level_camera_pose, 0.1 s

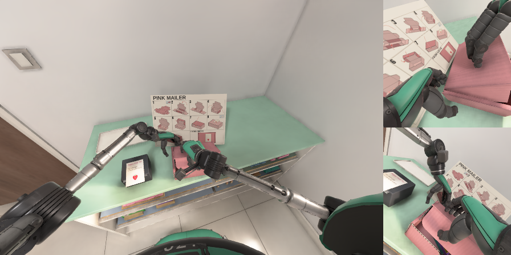R -20 497 315, -18 96 22, -41 -28 87, 50, tips 15 14 125, 21 79 125, 4 79 125, -13 80 122, -28 82 109. L -96 565 402, 24 94 -24, -69 0 -72, 67, tips 15 -6 124, 21 -88 125, 4 -87 125, -13 -87 122, -28 -90 109. Base. Head -8 42. Camera 629, 0 70 71, 100 -1 0
R495624329482596522459472587050t500500500i500500500m500500500r500500500l500500500 L476641350524594476431500428067t500500500i500500500m500500500r500500500l500500500 B500500500 E500500

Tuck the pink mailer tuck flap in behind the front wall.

R495628327479591536460459582046t499505499m500499500r500499500 L476641350524594476431499428066i500502501l500501500
